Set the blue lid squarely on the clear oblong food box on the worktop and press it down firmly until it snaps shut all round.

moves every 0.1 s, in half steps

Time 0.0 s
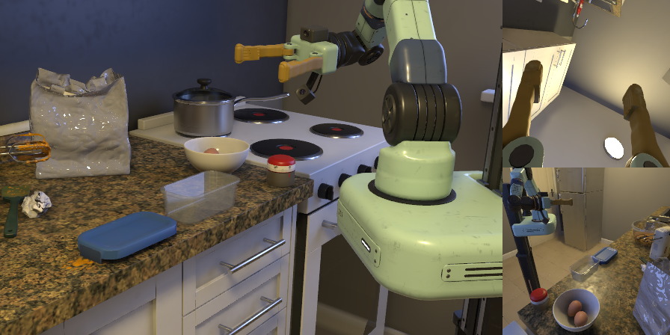C517 R502535501420507440560513421100e553502494

hold
R499506509506500500500
R495518521516500503500
R494528534525500504500
R492534541534500505500
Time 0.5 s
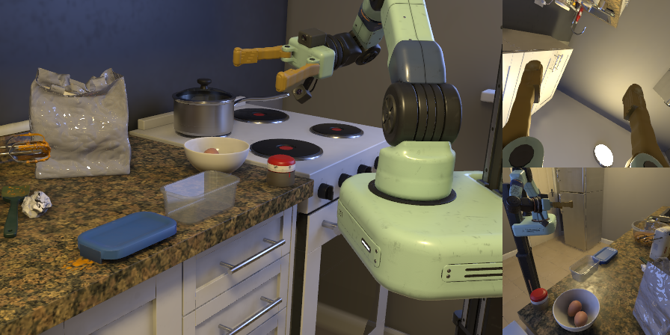C517 R501539506420514441560524424100e553504496

R493536543539502502500
R491534540541502502500
R492532537540502500500
R492532537540500500500
R492530537542500497500
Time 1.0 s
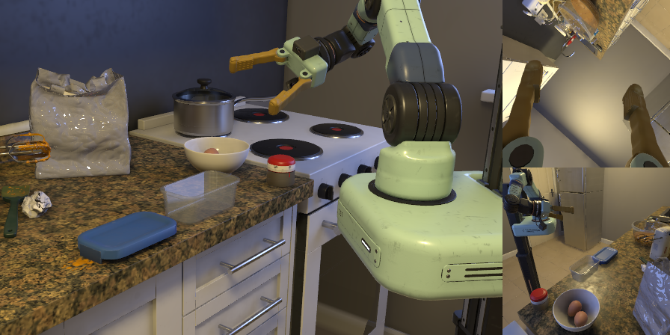C517 R500547515420531449560548436100e552508499

R494528534541500495500
R495528534541500495500
R495528532540500494500
R495526532540498492500
R494526530540496492500
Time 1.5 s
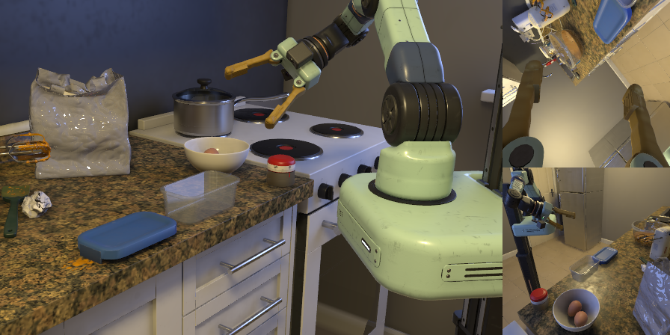C517 R498555525423553464564566460100e550507498

R496526529540496492500
R496524529539496490500
R496524529538494488500
R495524527538492488500
R495524527536490489500
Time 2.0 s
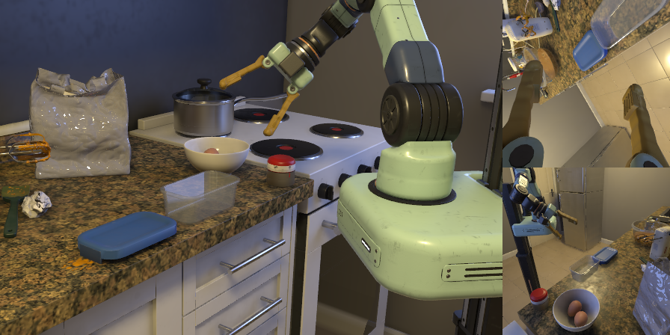C517 R497561532431570480572568488100e548505496

R497524527536490489500
R498524529538488488500
R497522527536488489500
R495522526536486487500
R495522526536486487500
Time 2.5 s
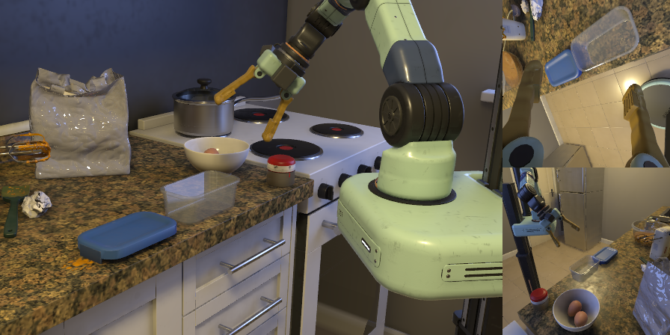C517 R496567538439579496578560515100e545504495

R496522525534484487500
R497522527534484487500
R496524525533482486500
R496524525533480486500
R495522526531480486500
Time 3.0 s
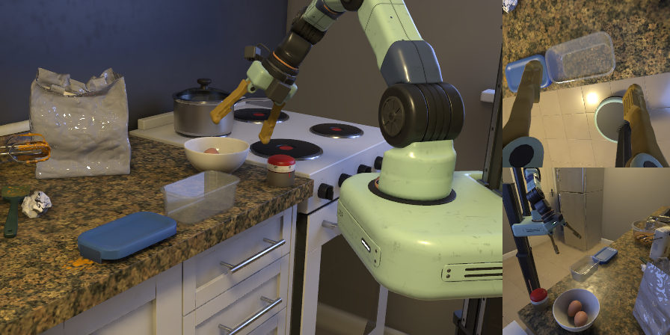C517 R495574546450585513579539547100e542504494

R494524524531478486500
R494524524529476487500
R496526523529476485500
R494526524527476486500
R494528524527474486500
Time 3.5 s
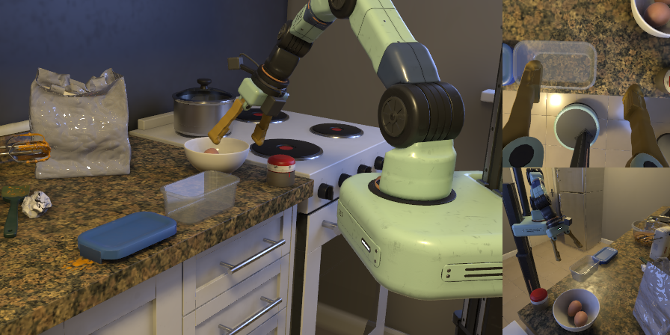C517 R493580552457587525569515571100e539507495

R493528522523476487500
R492528518519478489500
R491528516514484493500
R492530514507490495500
R493524509
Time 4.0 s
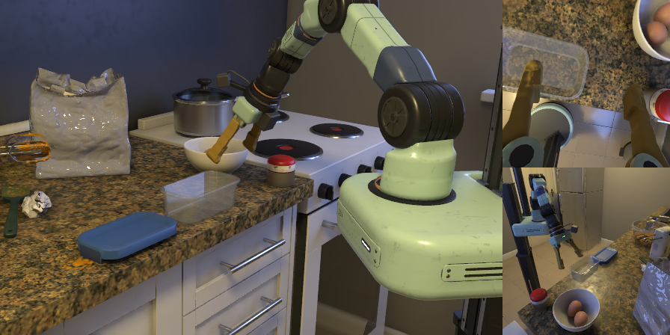C517 R491588556459587529558500581100e536513499

hold
hold
hold
hold
R500502500500500500460
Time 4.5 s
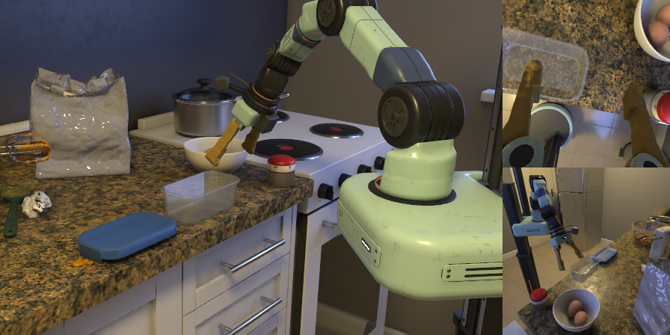C517 R491589557459587529558500581100e535514499

R494516502500500500460
R489532504502500499460
R487542505
R488544507500500500460
R489542506500500500482
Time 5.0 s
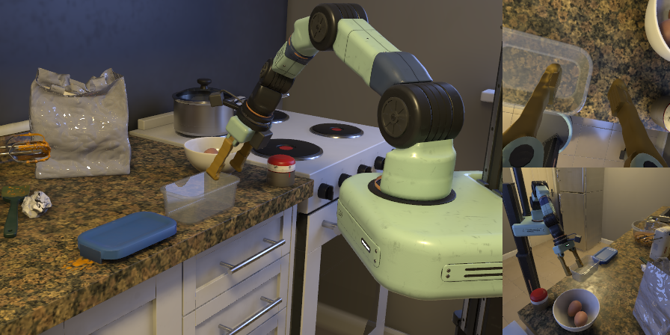C517 R488598558460587529558500582060e533520502

R491536505
R495526504
R497518503
R498510501
hold
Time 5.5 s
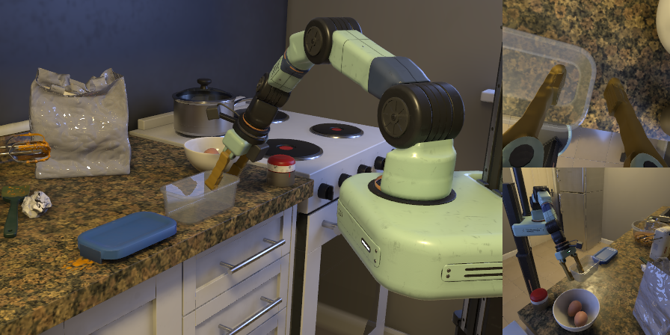C517 R487603559460587529558499582049e531525503

hold
R500498500500500500460
R500500500500500500460
R500500500500500500460
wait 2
R500500500500500500460
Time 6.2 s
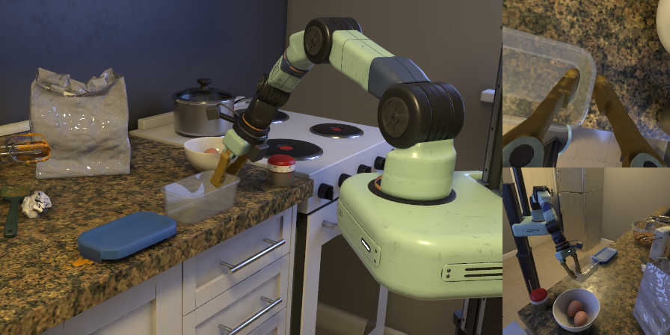C517 R487603559460587529558499582017e531525503

R500500500500500500482
hold
hold
hold
R502500499502508499500
R506498498502520499500
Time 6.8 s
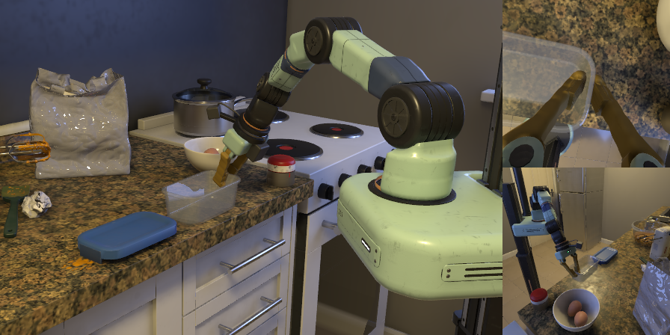C517 R487603558460587529559501581003e531525503

R505498496502530499500
R506498493502536499500
R507500491501540497500
R507500489501540497500
R506502487501540497500
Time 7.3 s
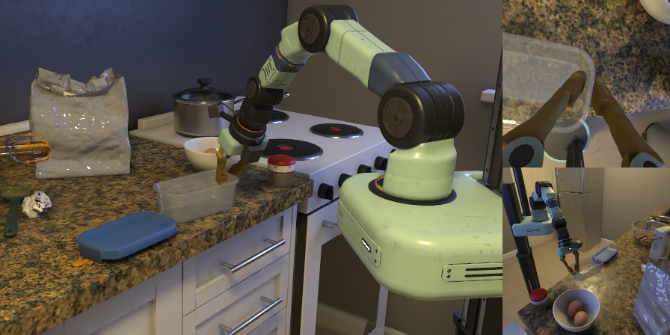C517 R489602556471587540582500558003e528520499

R504502488502542499500
R502502489502542499500
R500500489501542497500
R498500488501540497500
R497500486501540497500
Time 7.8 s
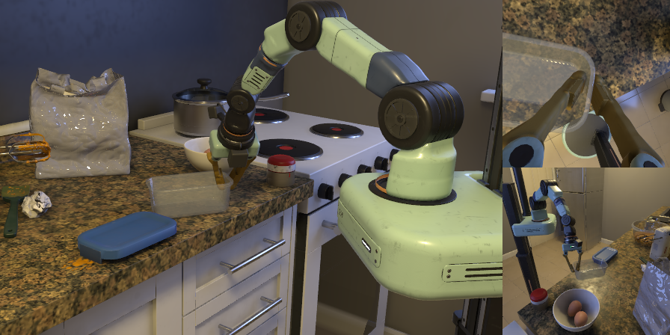C517 R489602552487587548597500525003e523519495

R496500484501542497500
R494502483502542499500
R491504482502540499500
R490506480499538498500
R492506484499534498500
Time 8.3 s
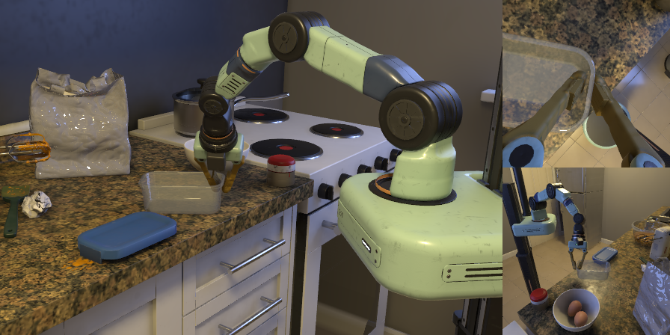C517 R487603547505586550599501489003e517524491

R493506488499526498529
R495506493499514498500
R499504498499506496500
hold
hold
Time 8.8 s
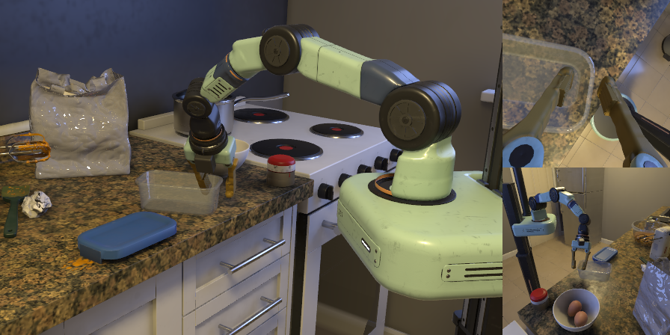C517 R486603546512587549597500477035e514528490

hold
hold
hold
hold
R499478496
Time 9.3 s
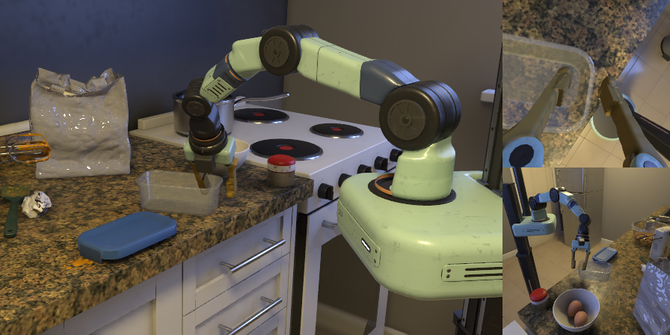C517 R486603546512587549597499477035e514528490

R497456493500498500540
R493442486501486502540
R488444479500474500540
R484452474500466500540
R481464471500464500540
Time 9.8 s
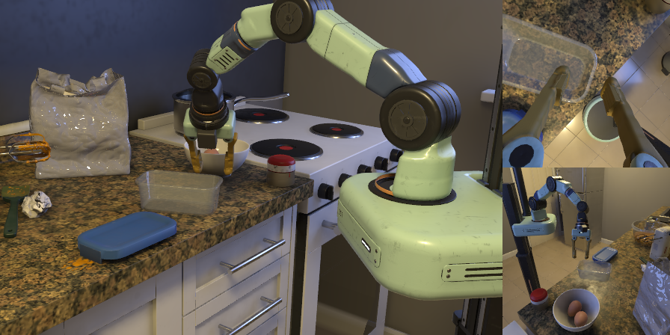C517 R483590541502586550600500496051e518515486

R477472466500462500540
R473478461499462498536
R471482457497462499500
R471484455498464501500
R467486452498464501500
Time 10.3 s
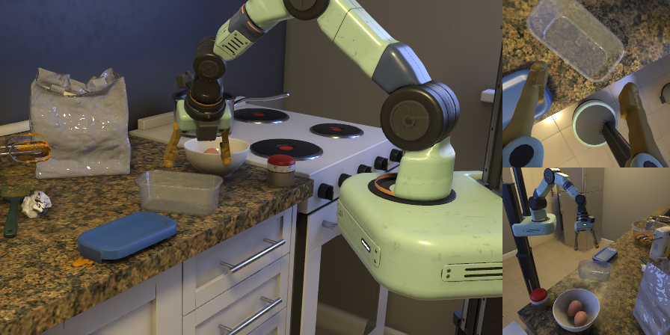C517 R476584530485586548596500530099e521507480

R464490449500462500500
R463492446500462500500
R462494444498464501500
R459498441498464501500
R456502440498462501500
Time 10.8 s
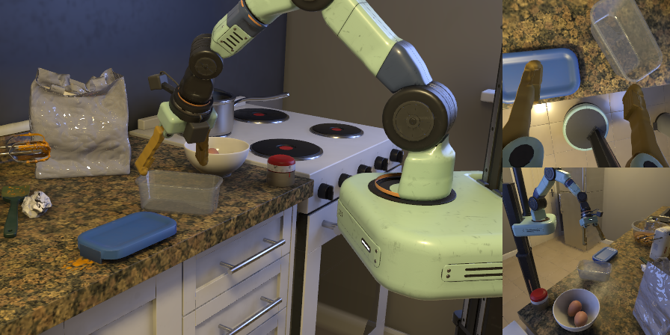C517 R466582515470586541580499560100e522503474

R454508438498462501500
R452514441498462501500
R455522448498466501500
R462530461500472500500
R472534476500484500500
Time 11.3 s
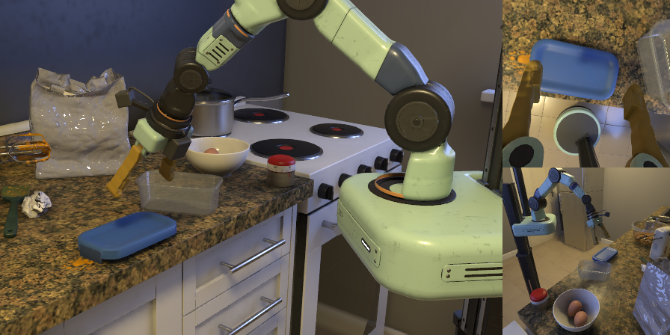C517 R454588502460586531560499580100e518506471

R481532490498492501500
R492520496
R497508499
hold
hold
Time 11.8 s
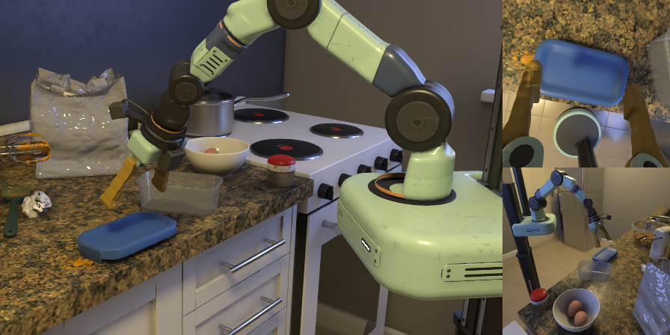C517 R453591501459587529558500581100e515509471

R495518504500500500490
R489534506
R486546507
R484548508
R488546509
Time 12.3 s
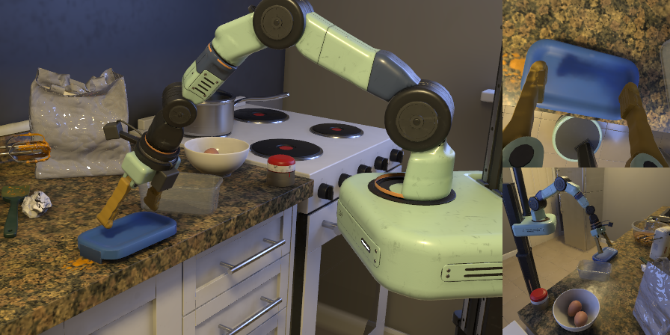C517 R450601503460587529558500581090e511516473

R492538507
R493528505
R495520504
R497510503501508502500
R498508505500518500500
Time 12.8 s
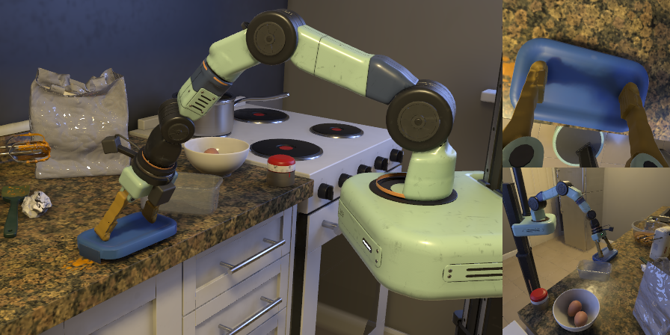C517 R449606504460586531561500579090e508522474

R494508507500528500500
R494508507500534500500
R494508507499538498500
R495508508497538499500
R495508508498538501500
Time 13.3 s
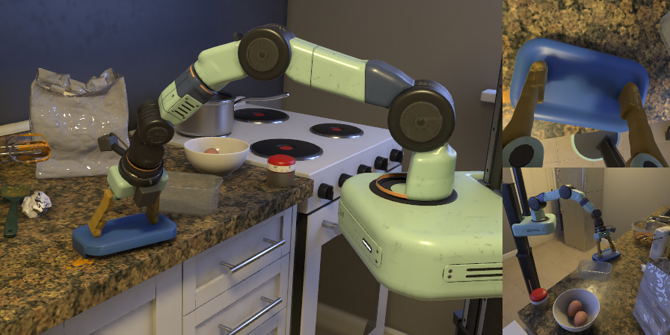C517 R447606506471586541582500558090e506526471

R495508508500538500500
R496508506500532500500
R497508503500526500500
hold
hold
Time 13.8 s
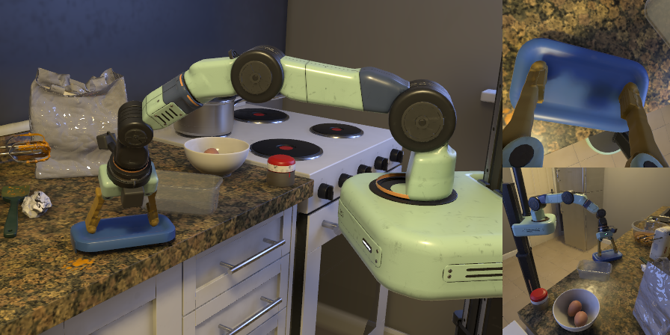C517 R447606507480586547592500539090e503534470

R499508503498502501500
hold
hold
R500486500498502501510
R503468497496504501500
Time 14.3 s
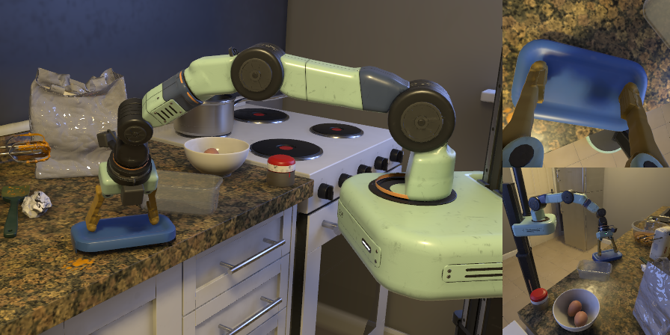C517 R447604507480587546592501538090e503533470

R502460495489512504500
R506464493481522507500
R507472495476526509500
R506478498476526509500
R506484500476528509500
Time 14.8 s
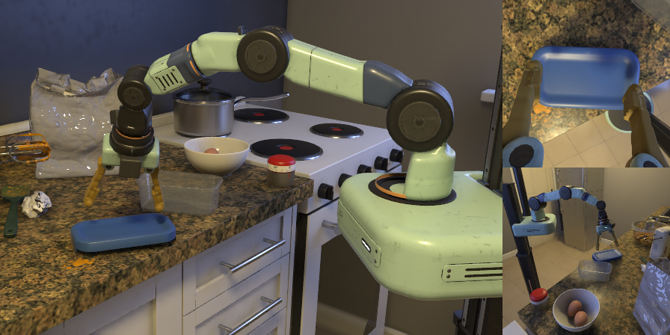C517 R448596506482592534598512518100e505527472

R504484500476528511500
R506484500474526512500
R509486501474526510500
R509488501476526509500
R507488502476528509500
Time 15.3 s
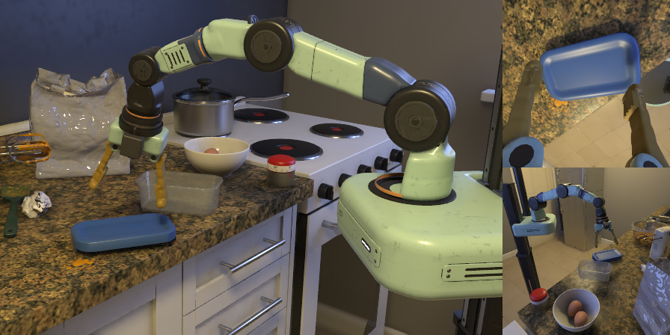C517 R450593506479596518597522493100e508524477

R507490502476528509500
R507490502476526509500
R507490502476526511500
R509490501476526511500
R510490503474526510500
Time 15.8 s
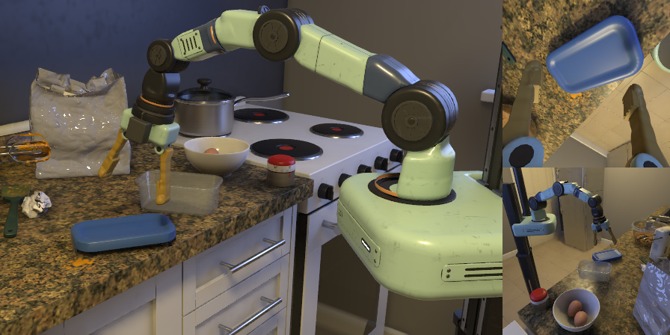C517 R452590506472596501588526461100e512521481

R508492504474526510500
R508494504476526509500
R508494504476528509500
R508494504476528509500
R508496504476526511500
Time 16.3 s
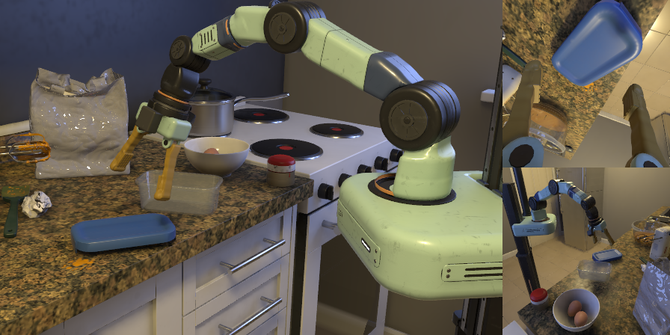C517 R454588507462592488573522436100e516519486

R507496502476526511500
R507498502476526509500
R506500504476526509500
R506502504476526509500
R503506503474526512500
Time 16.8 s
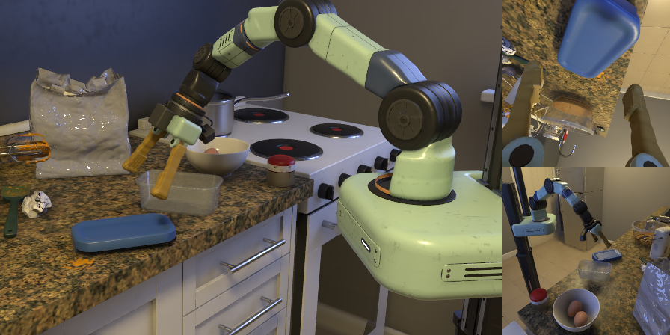C517 R456588508450584479554511417100e519517490

R501512502476526511500
R498516501479524508500
R495520498481520507500
R492526496489512504500
R492528496494506502500
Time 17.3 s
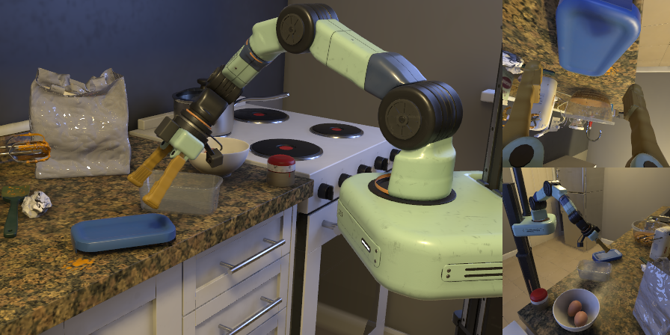C517 R455593508441577475539500408100e520520492

R495518498
R497506499
hold
hold
hold
R489514498
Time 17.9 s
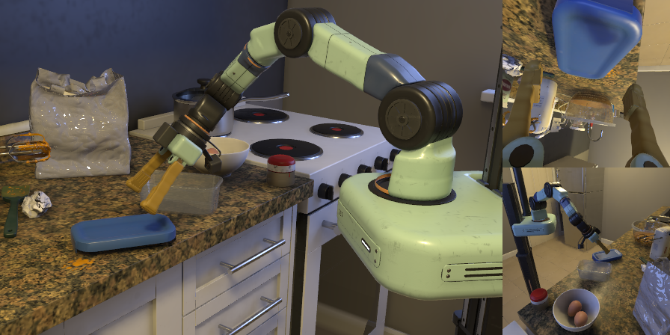C517 R454595507441577475538500408100e520522493

R479528495501498502500
R473536491
R471538490
R472536489
R477530489502500499500
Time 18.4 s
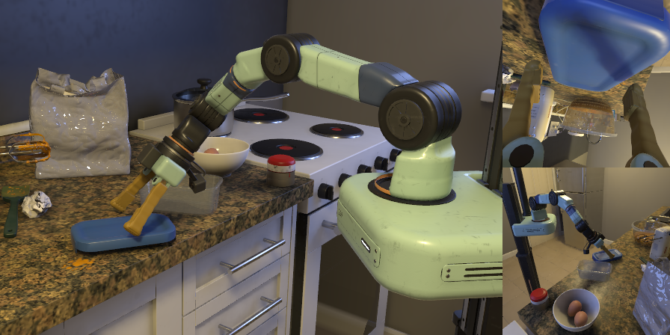C517 R447604505441576475539500408100e515531492

R483522494
R488516496
R493508498
R497502499
hold
R500500500500500500460
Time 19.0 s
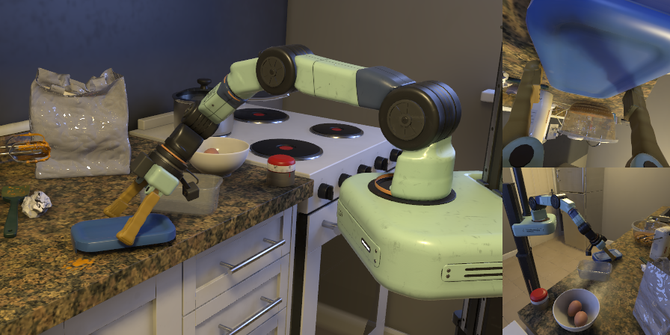C517 R445607504441577475539501408100e514535492

R500500500500500500460
R500500500500500500460
hold
hold
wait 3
R500500500500500500490
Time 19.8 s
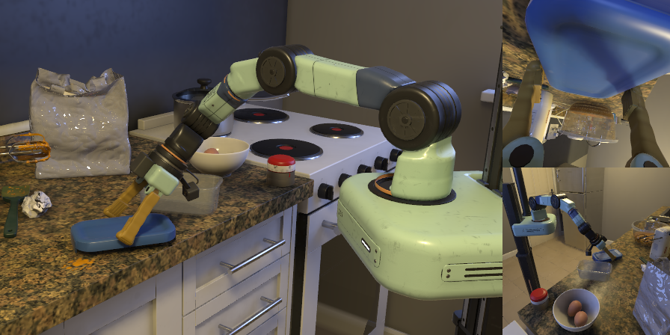C517 R445607504441577475539501408096e514535492

R500500500500500500490
R500500500500500500490
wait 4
R501472502
R501440504
R507412512500508500500
